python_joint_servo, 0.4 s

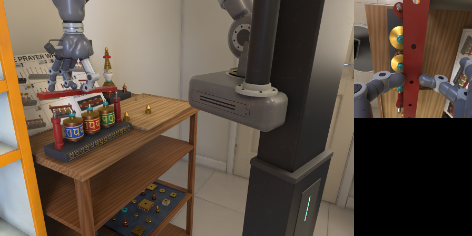R joints -6 34 46 105 -48 61 30, 467 352 184, 4 1 -100, 94 33 4, 24, tips 0 -26 158, 30 96 176, 0 21 161, -30 96 176. Torso joints 833. Base. Camera -381 669 396, 71 -62 -34, -65 -76 2
arm.servo_j([-0.105, 0.587, 0.795, 1.833, -0.846, 1.071, 0.530])
arm.gripper.move(0.024)
arm.move_thumb(0.000, -0.026, 0.158)
arm.move_index(0.030, 0.096, 0.176)
arm.move_middle(0.000, 0.021, 0.161)
arm.move_ring(-0.030, 0.096, 0.176)
torso.move(0.833)
base.move(0.000, 0.000, 0.000)

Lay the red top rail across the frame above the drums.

arm.servo_j([-0.108, 0.593, 0.793, 1.836, -0.846, 1.057, 0.539])
arm.gripper.move(0.009)
arm.move_thumb(0.000, -0.018, 0.154)
arm.move_middle(0.000, 0.008, 0.154)
